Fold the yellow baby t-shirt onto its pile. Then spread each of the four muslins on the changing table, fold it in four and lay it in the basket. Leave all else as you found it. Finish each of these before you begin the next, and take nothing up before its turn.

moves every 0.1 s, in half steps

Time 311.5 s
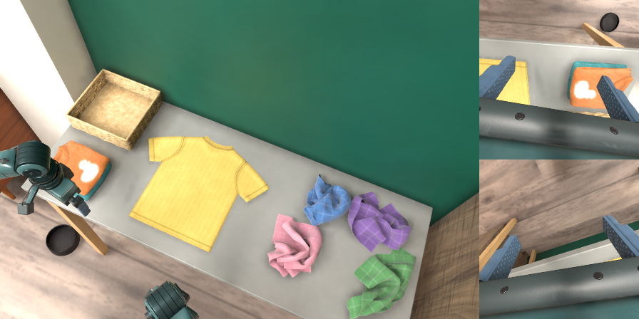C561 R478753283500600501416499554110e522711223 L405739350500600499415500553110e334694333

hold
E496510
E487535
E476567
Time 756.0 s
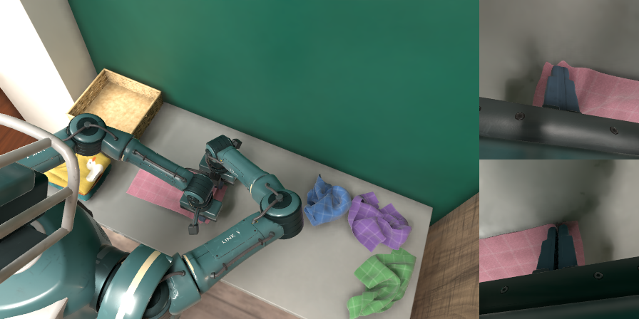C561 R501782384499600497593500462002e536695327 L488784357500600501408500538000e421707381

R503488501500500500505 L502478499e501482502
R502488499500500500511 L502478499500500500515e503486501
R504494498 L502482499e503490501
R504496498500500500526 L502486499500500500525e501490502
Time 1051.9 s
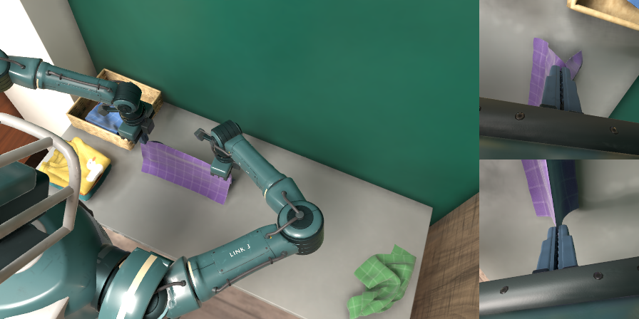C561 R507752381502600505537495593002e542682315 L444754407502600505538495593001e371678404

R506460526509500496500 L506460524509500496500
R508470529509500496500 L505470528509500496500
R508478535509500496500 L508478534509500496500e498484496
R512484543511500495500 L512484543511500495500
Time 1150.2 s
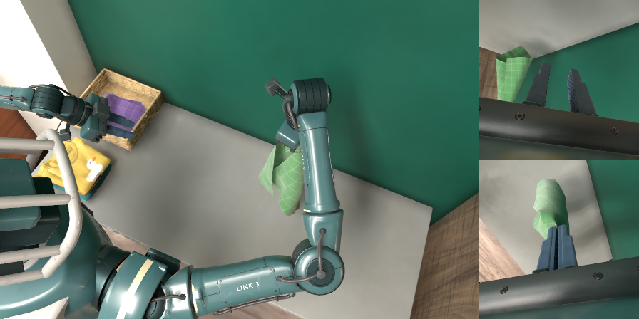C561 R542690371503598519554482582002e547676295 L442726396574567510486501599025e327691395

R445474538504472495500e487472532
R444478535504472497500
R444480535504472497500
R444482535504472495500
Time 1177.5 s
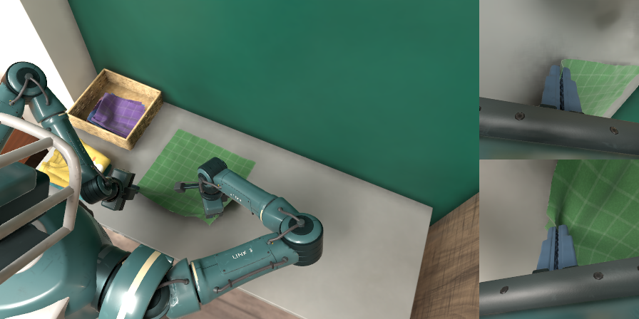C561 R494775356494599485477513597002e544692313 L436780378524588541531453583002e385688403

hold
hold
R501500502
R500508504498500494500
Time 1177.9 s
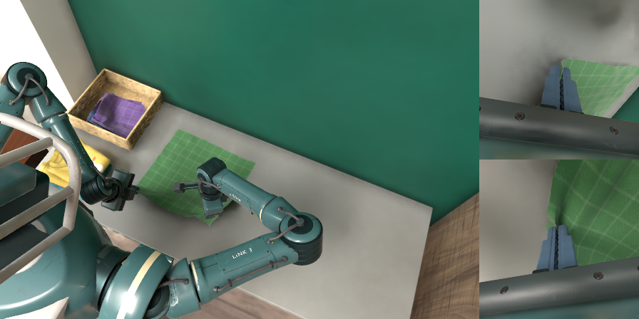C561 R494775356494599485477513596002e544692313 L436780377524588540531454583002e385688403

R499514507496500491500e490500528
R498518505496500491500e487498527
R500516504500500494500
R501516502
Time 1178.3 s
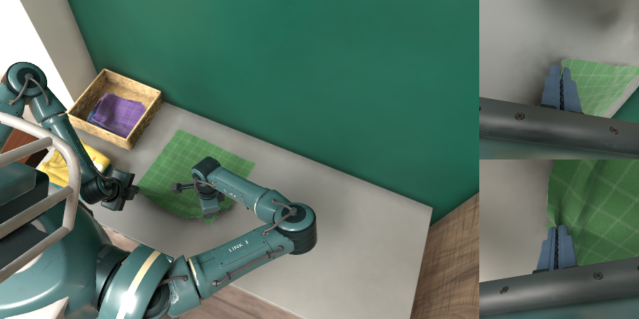C561 R494779357500599483478516596002e541692318 L436780378524588540531454583002e385688403

R501514502504498498500
R500512500506498498500
R500510500508500499500
R500510500513500499500
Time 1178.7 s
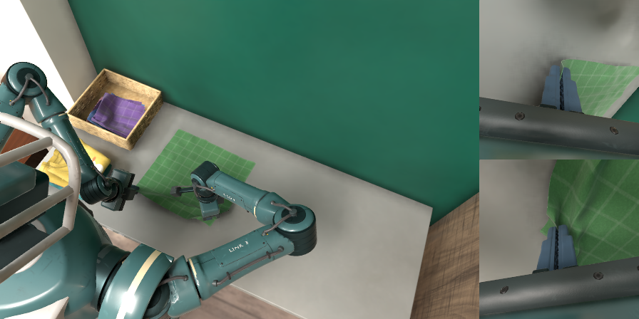C561 R494781358501599488478512597002e541694318 L436780378524588540531454583002e385688403

R500508500513500501500
R500504500509500501500
hold
hold
hold
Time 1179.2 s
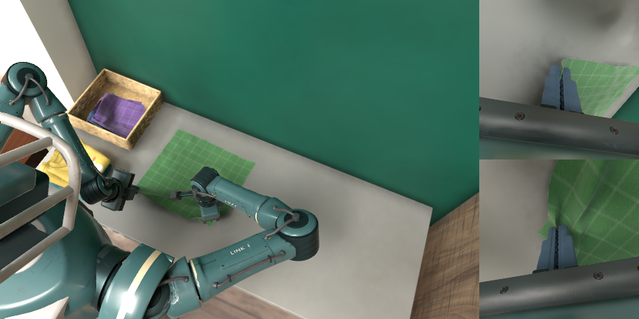C561 R494782358501600494478506597002e543694315 L436780378524588540531454583002e385688403

R500504500507500501500 L500502500500500500510
R500506500512500503510 L499502498500500500509
R500504496510500502506
R501502493503500501508 L499500498500500500503
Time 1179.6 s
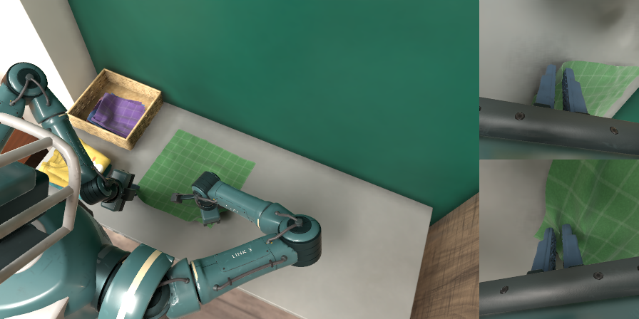C561 R494783357500600500478500597007e544695312 L436781377524588540531454583011e385689403

R501502491 L499500498
R502502488500500500513 L498500496500500500504
R503502488 L496500491
R504502490500500500508 L493500483
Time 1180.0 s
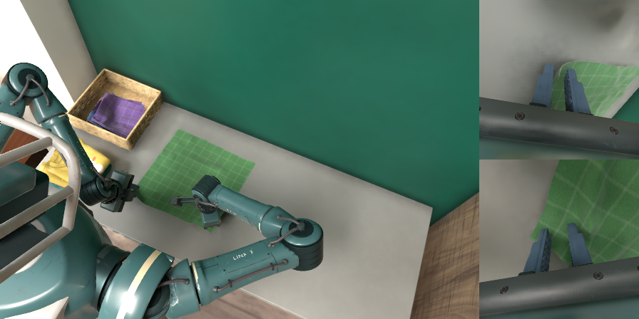C561 R494783355500600500478500597024e545695310 L436781376524588541531454583016e386689403

R502502490 L489500474
R502502490500500500504 L489500470
L491502473
R502502495 L491500480501500502503
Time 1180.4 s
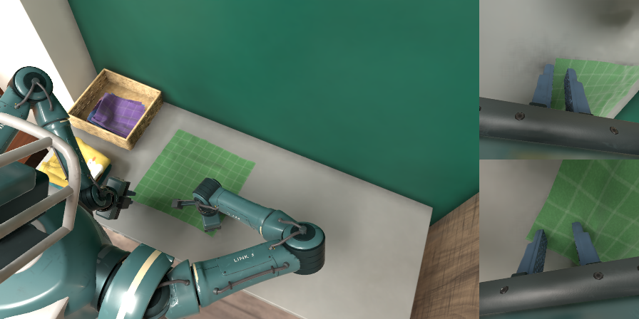C561 R495783354500600500478500597036e545695309 L434781371524588540531454583016e388692402

R500502496
R501498497 L498496496498500501504
R500480500498504501500 L500480500491500504500
R501458502500508500500 L499460503484500509507
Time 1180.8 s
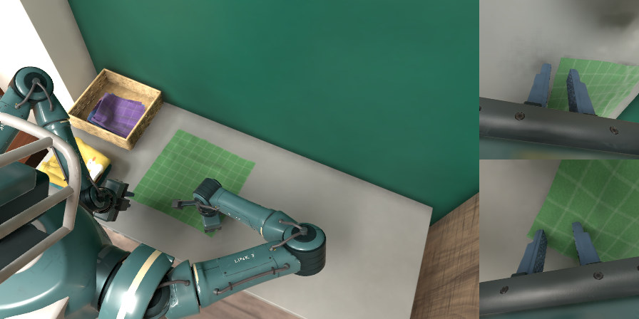C561 R495781353500600500479500598036e545694308 L433779369522590538532456584023e387690403

R501442502500510500500 L499444503478500514500
R501438502500514500500e503468486 L502440504473500513500e458430498
R504448505500516500500 L503450507476500510500
R506462508500518500500 L505464513480502509504
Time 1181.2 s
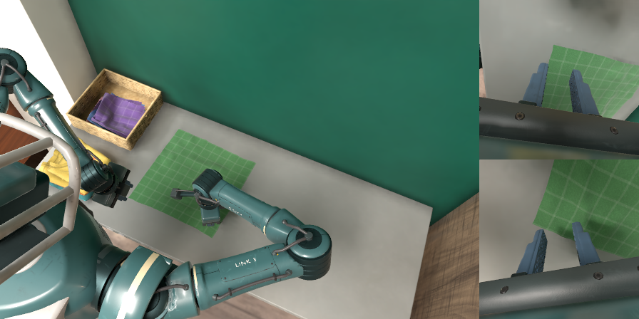C561 R495769353499600500488500599036e546688305 L433767370514597522535474590030e378677403

R511470515500520500500 L507474523483502507500
R516474522500522500500 L511478532485500506500
R519474529501524502500 L515478541485500506500
R523478534501528502500 L517480549487500505500
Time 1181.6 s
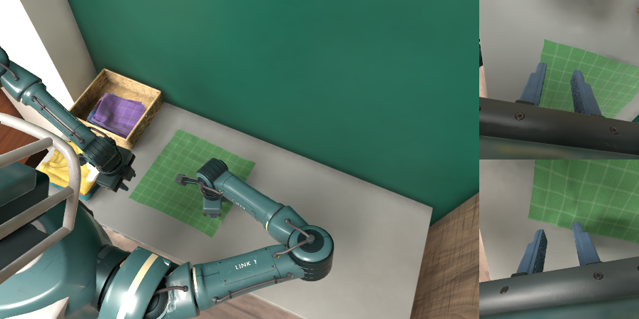C561 R498763358499600501505500600036e546686304 L436762377509599510537487592034e372673403

R526482541501530502500 L520484557489500505500
R530484546499532503500 L523488564491500504500
R534490549499534503500 L524492572493500503500e501508502
R532494550501532502500 L523494571494500502500e507508501
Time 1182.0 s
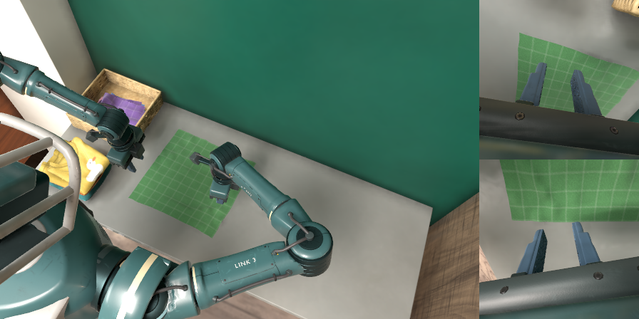C561 R505759367497600501529500596036e546685306 L440759391506600502537496593034e369675403

R520498531500520500500 L514498544
R507500510500508500500
L500500500
hold
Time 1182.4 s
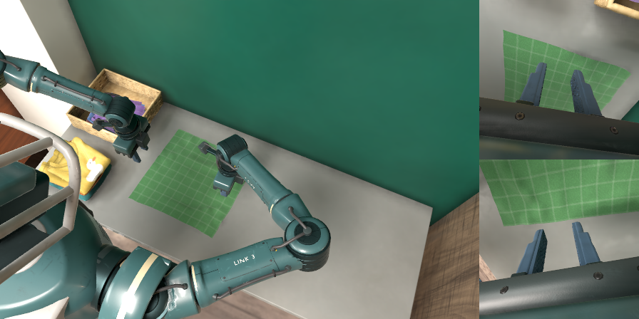C561 R507759371496600501538500592036e545685308 L442758396506600501537497593034e370675404

hold
hold
R506528504499502498500 L513528510499504503500
R513554510498506496500 L528558521499508507500
R515564511498508496500e492518523 L532568524499508507500
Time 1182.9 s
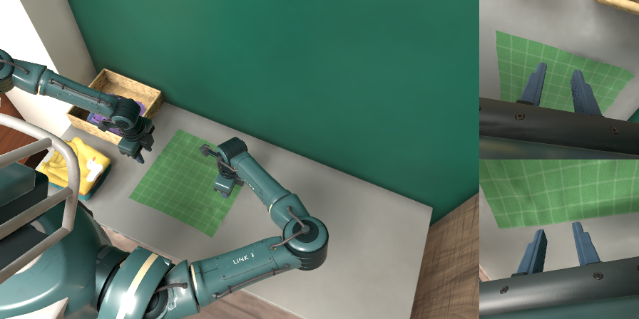C561 R508765372498600500540500592036e545688310 L445765398503600500540499592034e375680404

R513556510498508496500 L526560521500508506500e545538498
R509546507 L519550514e538528497
R506542504 L515544509501502502500
R503536501502502499500 L509538507
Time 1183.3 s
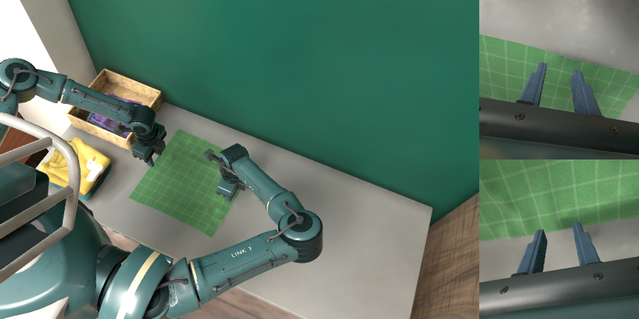C561 R511776374499600500543501590036e543691314 L449776402500600500543500590034e383687404

R503530501 L506532504
R501526502500500500500 L503528501
R500524500 L503526501
R500518500 L501518502
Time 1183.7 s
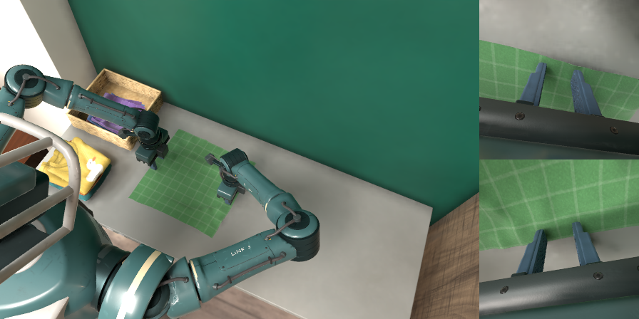C561 R511782374500600500544500590036e543694315 L450783403500600500543500590034e385692403

R500512500 L500514500
R500506500
R500506500
hold
hold
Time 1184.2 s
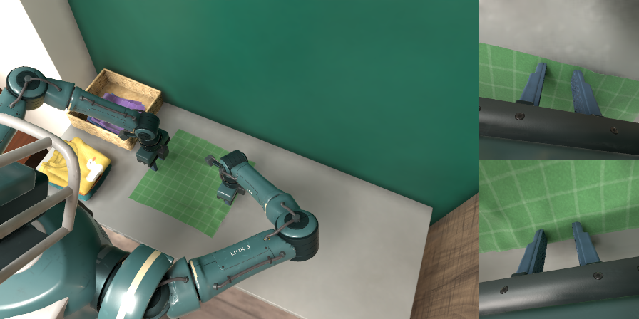C561 R511783375500600500544500590036e543694315 L450784402500600500543500590034e385693403

R500506500500500500492 L500504500500500500493
hold
L501504502500500500490
hold
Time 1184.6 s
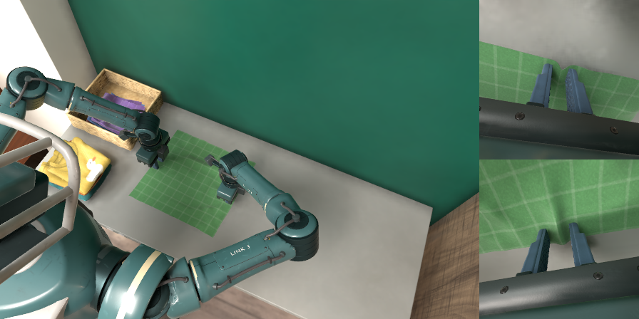C561 R511783375500600501544499590028e543694315 L450784403500600500543500590019e385693403

R501506497498500501493 L500504500500500500503
hold
hold
hold
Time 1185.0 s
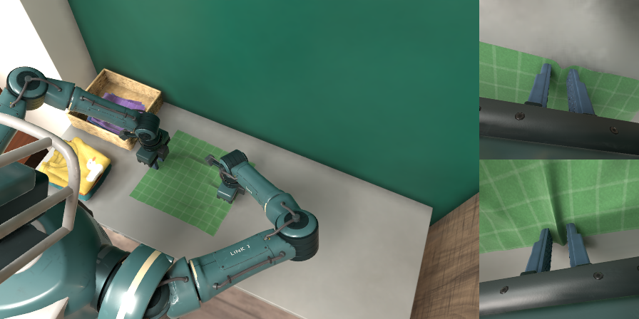C561 R511783375500600500544500590021e543694315 L450784403500600500543500590022e385693403

R502506499500500500495 L500504500500500500493
hold
hold
hold
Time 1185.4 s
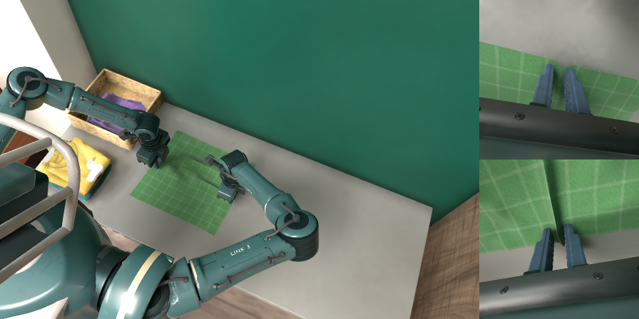C561 R511783375500600501544499590016e543694315 L450784402500600500544500590016e385693403

R501506497498500501494 L500504500500500500495
hold
hold
hold
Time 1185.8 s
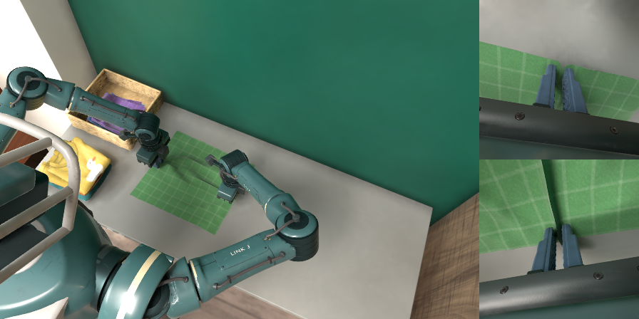C561 R511783375500600500544500590011e543694315 L450784402500600500544500590011e385693403

R499506498500500500497 L499504503500500500497
R499506498500500500506
hold
L500504500
R501506497498502501497 L500504500500500500497
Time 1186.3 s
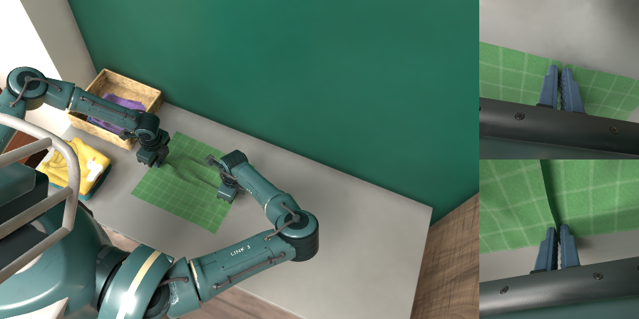C561 R511783375500600501544499590006e543694315 L450784402500600500544500590006e385693403

hold
R499508498498500501505 L498504501500500500507
hold
hold
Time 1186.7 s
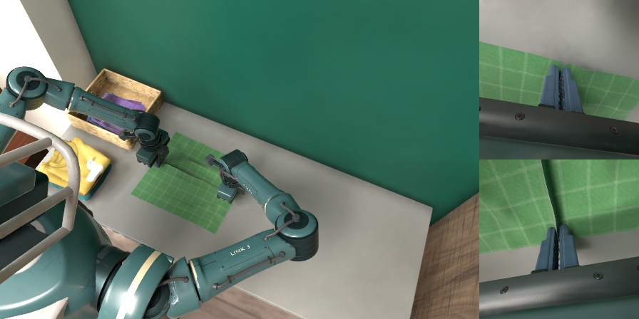C561 R511783375500600500544500590005e543694315 L450784402500600500544500590004e385693403

hold
R501508497500500500495 L500504500498500501495
hold
hold
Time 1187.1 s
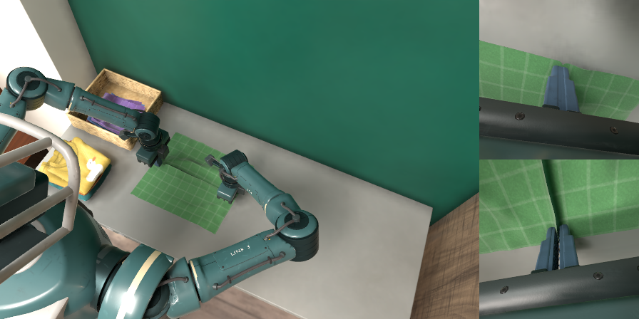C561 R511783375500600501544499590005e543694315 L450784402500600500544500590000e385693403

hold
hold
hold
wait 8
R501506497 L498492501
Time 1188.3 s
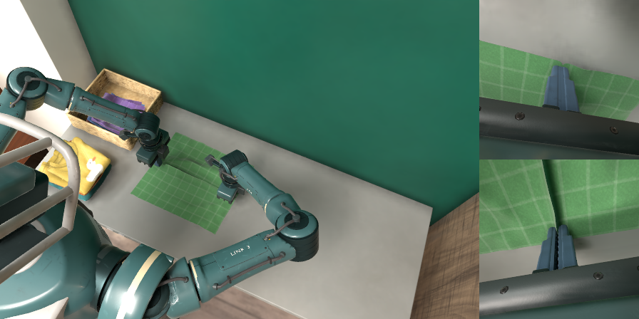C561 R511783375500600501544499590002e543694315 L450784402500600500544500590000e385693403

R501504497 L498482501500500500510
R501502497 L501476502500500500508
L502478499500500500514
L500484500e502482499
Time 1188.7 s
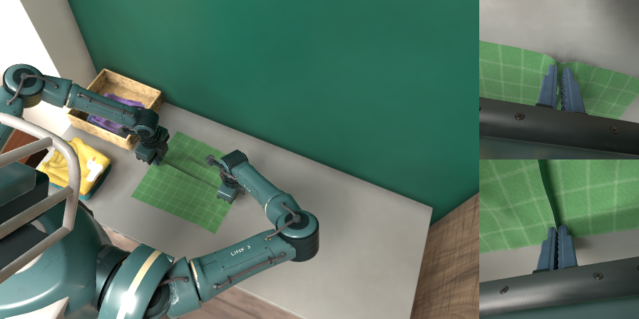C561 R511783375500600500544500590002e543694315 L450780403500600500544500590012e384691403

L500488500500500500514e502486499
L500490500
L500492500500500500519
R500502500 L500494500
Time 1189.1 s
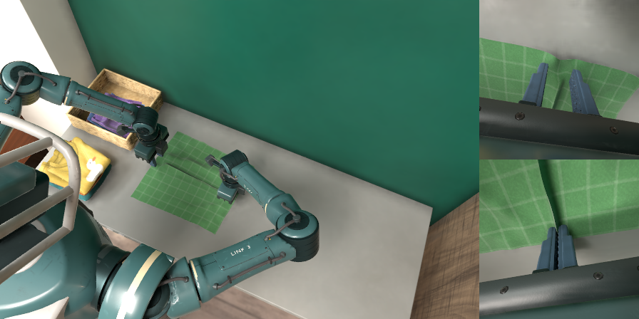C561 R511783375500600500544500590002e543694315 L450778403500600500544500590035e384688403

L500496500
hold
hold
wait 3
L502502499
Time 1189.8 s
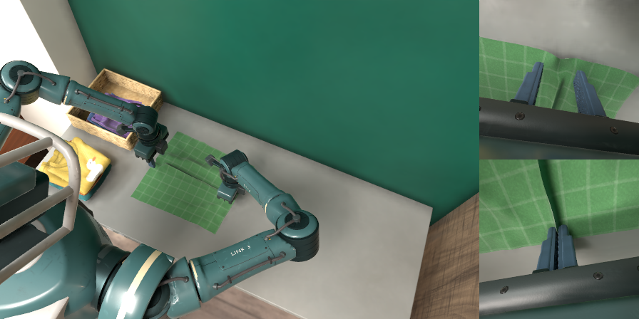C561 R511783375500600500544500590002e543694315 L450777403500600500544500590042e384688403

hold
hold
hold
L500510500
L500520500500500500496
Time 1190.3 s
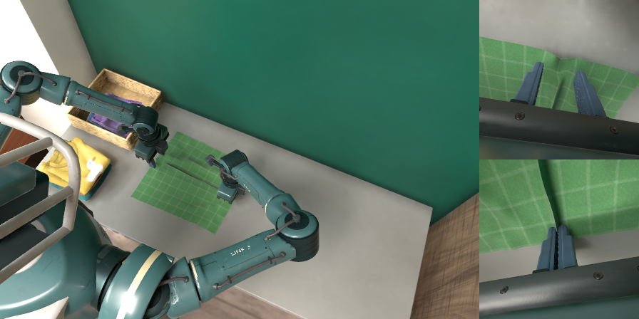C561 R511783375500600500544500590002e543694315 L450778402500600500544500590042e384689403

L498524501
L498522501500500500496
L498522501
L498522501
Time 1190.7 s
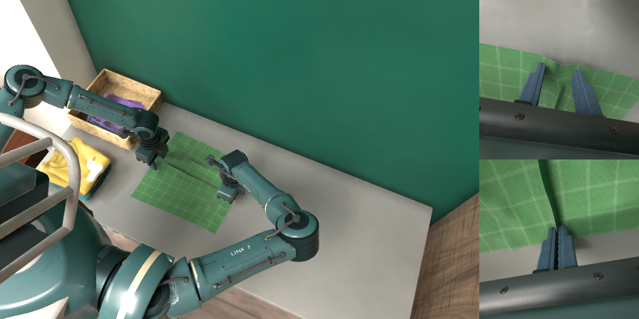C561 R511783375500600500544500590002e543694315 L450783403500600500544500590036e384692403

hold
L500504500
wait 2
L500504500500500500490
L500504500500500500490
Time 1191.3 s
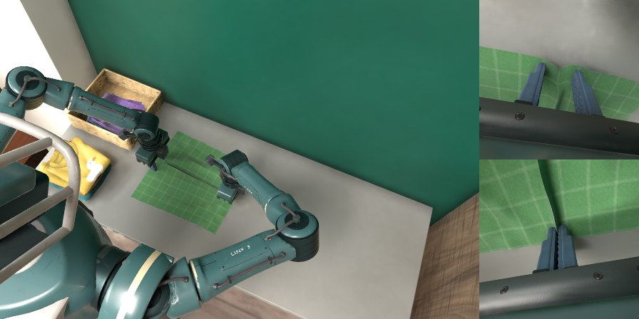C561 R511783375500600500544500590002e543694315 L450784402500600500544500590031e385693403

hold
hold
L499504503500500500495
hold
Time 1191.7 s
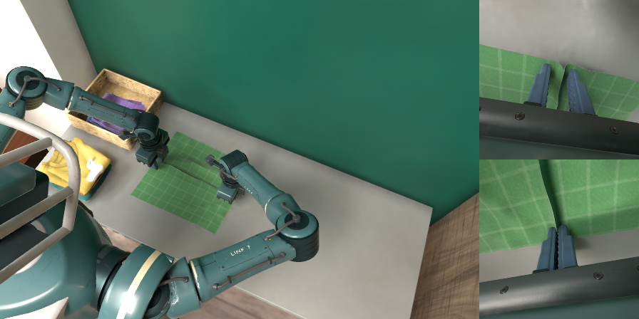C561 R511783375500600500544500590002e543694315 L450784403500600500544500590022e385693403

hold
L500504500
L500504500500500500493
hold
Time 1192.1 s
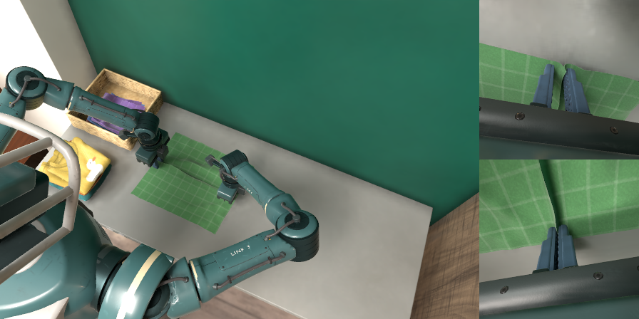C561 R511783375500600500544500590002e543694315 L450784403500600500544500590015e385693403

hold
hold
L498504501500500500496
hold
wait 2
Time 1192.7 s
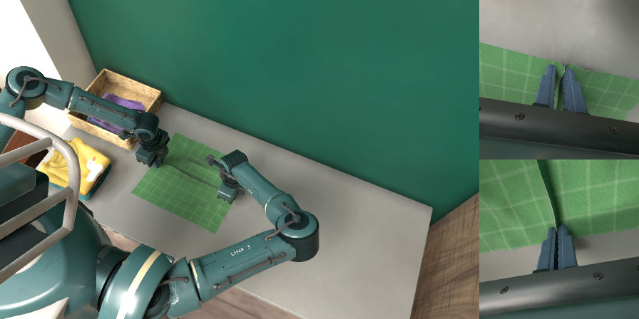C561 R511783375500600500544500590002e543694315 L450784403500600500544500590012e385693403

L498504501500500500497
L498504501500500500497
hold
hold
L501504502501500502497
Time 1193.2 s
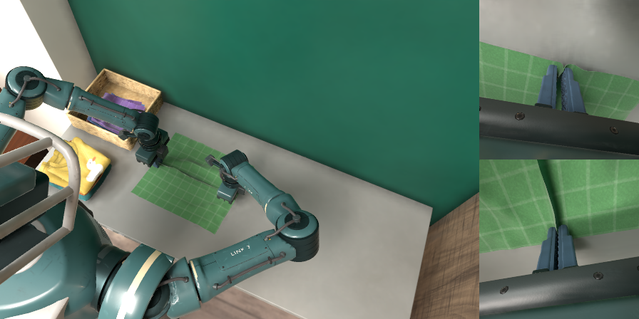C561 R511783375500600500544500590002e543694315 L450784402500600500544500590008e384693403

hold
L499504498500500500505
hold
hold
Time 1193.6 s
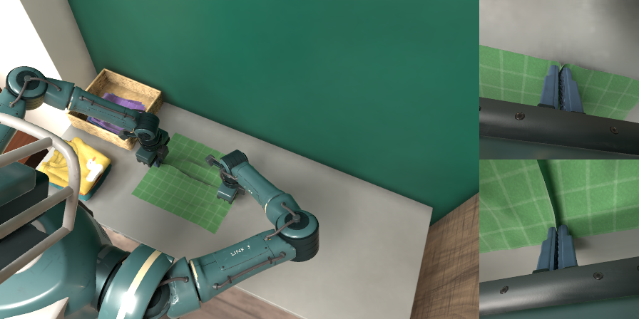C561 R511783375500600500544500590002e543694315 L450784403500600500544500590005e385693403

L498504501
hold
R500500500 L500500500
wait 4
L500502500500500500495
hold
hold
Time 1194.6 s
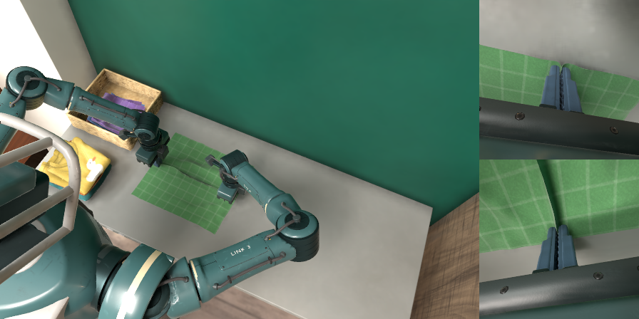C561 R511783374500600500544500590002e543694315 L450784403500600500544500590002e385693403

L500504500
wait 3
R501482502 L500484500
R499462503 L499464503
R500452504500498500500 L499452503500498500500
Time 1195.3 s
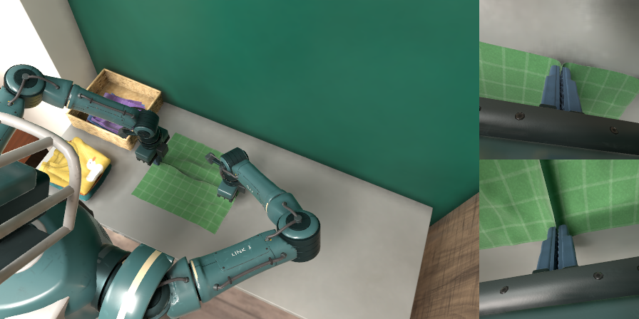C561 R511779375500600500544500590002e543693314 L450781403500600500544500590002e384691403

R500452506 L499452503500498500500
R501454508 L498452505500498500500
R499454509500498500500 L496454506500498500500e491468499
R498450512 L499450507
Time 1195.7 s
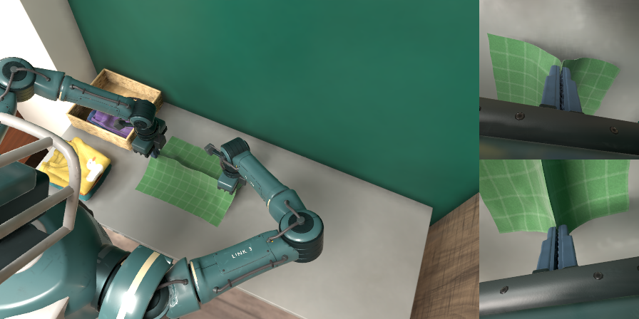C561 R511768376500600500543500590002e543689313 L450770404500600500543500590002e381685404

R498448512502496499500 L497448508502496499500
R499446518504496498500 L497446512504496498500
R498446520506496498500 L495446515506496498500
R497448525507496497500 L495446519507496497500
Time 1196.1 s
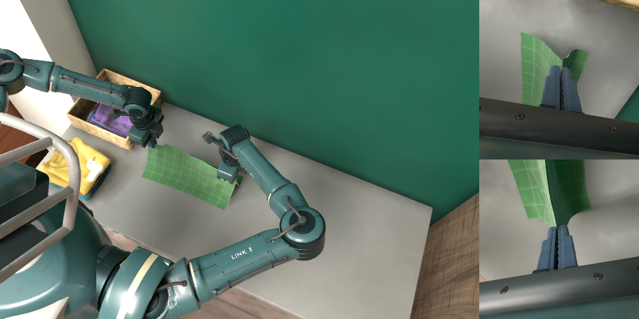C561 R510756380500600503540497592002e543684313 L449758406502600503540497591002e378678403

R498452527507496497500e494476507 L496452521507496497500
R500460530507496495500e493478509 L497460523507496497500
R501470532509498496500e492484512 L498470527509496496500
R503478538511500495500 L501478534511498495500
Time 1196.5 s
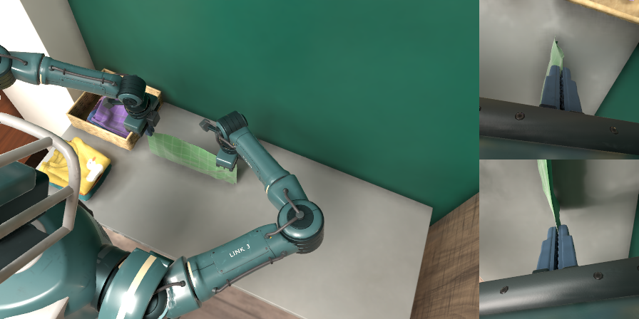C561 R510748386503600509537490592002e542680315 L448749411504600509537490592002e374673403

R507484543511500495500 L506484541511500495500
R511488552513500495500 L510488550513500495500e503490497
R514490559515500494500 L514490559515500494500
R515494565517500493500 L517492567517500493500
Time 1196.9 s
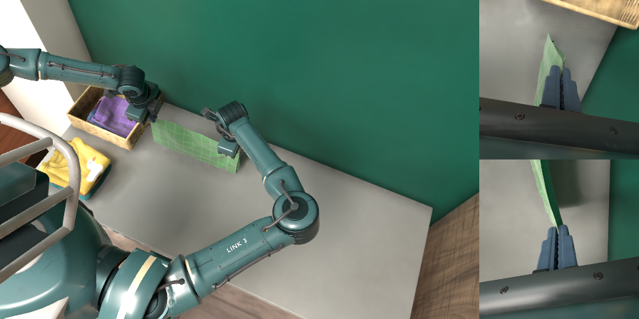C561 R512744397507598518537481591002e539679320 L450746422508598518537480591002e375672402

R515496565517500493500 L516496565515500494500
R509498542511498495500 L509498542510500498500
R504500514
L501500502502500499500
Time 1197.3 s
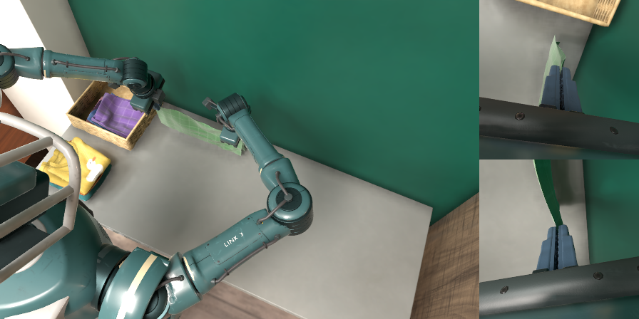C561 R514744406510596526536472589002e537680323 L452746431510596525536473589002e376673402

hold
hold
hold
hold
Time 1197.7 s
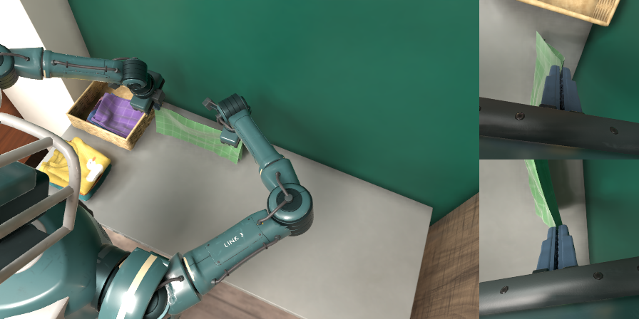C561 R514744406510596526536472589002e537680323 L452746431510596526536472589002e376673403

hold
R495516489502500499500 L495516487504500498500
R490530476504500498500 L490530476506500498500
R486534467506500500500 L487534469
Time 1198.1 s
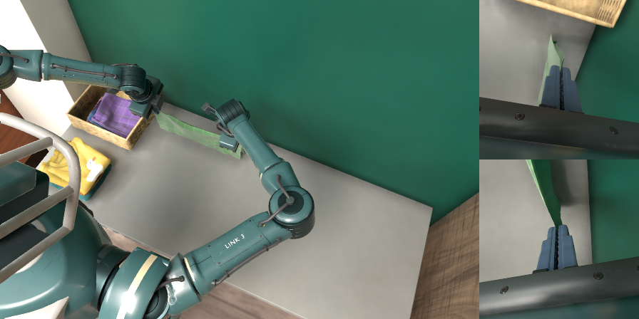C561 R513747403511596527536471589002e538681322 L451749429511595528536470588002e375674403

R485526465 L485526465502500499500e489496500
R484520461 L483522459502500499500e491494499
R481516456 L484516457e487492499
R482514451e510496476 L481514454e491494499
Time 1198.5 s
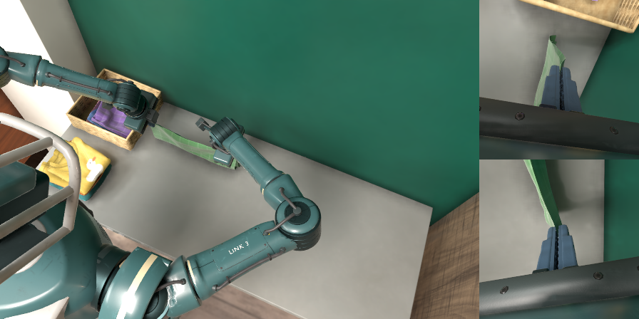C561 R510752395511595529536469588002e541683316 L448754420512595529536469588002e372673403

R481514449 L480514452
R478516448 L478516448
R479518450502500499500 L478518448
R479520450 L479522450502500499500
